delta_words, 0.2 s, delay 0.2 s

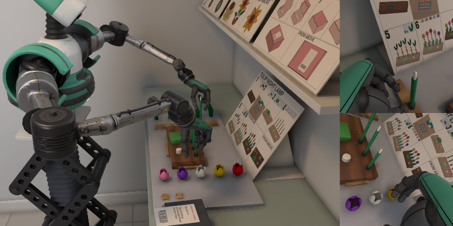R 60 568 998, 0 100 0, 65 0 76, 47, tips 15 16 125, 24 77 125, 6 78 126, -10 40 66, -21 39 59. L 124 632 1482, -5 85 -52, -100 0 9, 12, tips 15 -28 124, 16 -66 125, 7 -43 74, -10 -40 66, -21 -39 59. Base. Camera 723, -1 40 91, 100 2 0

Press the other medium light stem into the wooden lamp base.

R right 0 open 1t501500500i500500500m500501500r500500500l500501499 L left 1 down 29 near 18 open 1t500500500i500501500m500500500r500500500l500500500
